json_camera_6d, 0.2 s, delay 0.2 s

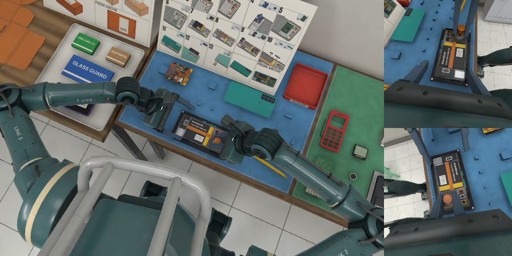R 74 40 936, -51 1 86, 41 -88 25, 20. L -25 -18 961, 70 38 61, -40 91 -11, 91. Base. Camera 949, -1 -29 -96
{"right": {"position": [0.074, 0.040, 0.936], "rotation": [-0.757, -0.483, -0.440, 0.413, -0.876, 0.250], "gripper": 0.020}, "left": {"position": [-0.025, -0.018, 0.961], "rotation": [0.595, 0.171, -0.786, -0.402, 0.910, -0.106], "gripper": 0.091}, "base": [0.000, 0.000, 0.000]}

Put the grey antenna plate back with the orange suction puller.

{"right": {"position": [0.076, 0.041, 0.945], "rotation": [-0.744, -0.522, -0.418, 0.413, -0.850, 0.326], "gripper": 0.000}, "left": {"position": [-0.024, -0.021, 0.961], "rotation": [0.594, 0.172, -0.786, -0.395, 0.913, -0.098], "gripper": 0.090}, "base": [0.000, 0.000, 0.000]}
